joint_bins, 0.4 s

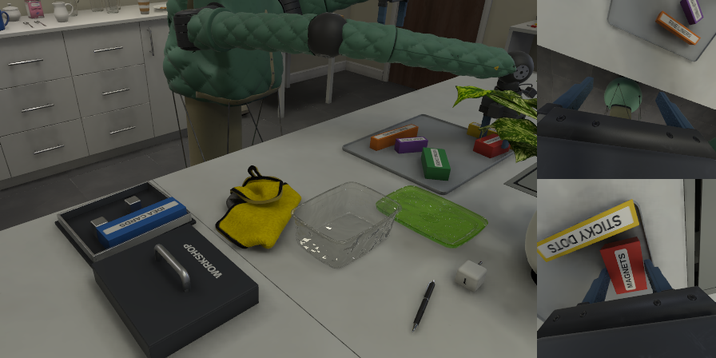R joints 98 1 -112 44 111 -81 -35, 1021 76 42, 0 0 -100, 97 -26 0, 60. L joints 114 41 -89 115 -67 97 -104, 634 99 306, 0 0 -100, 0 -100 0, 110. Torso joints 466. Base. Camera 1334 -1222 573, -59 64 -50, 73 68 0

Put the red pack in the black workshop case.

128 128 127 128 129 128 128 110 128 128 128 128 128 128 128 255 128 128 128 128
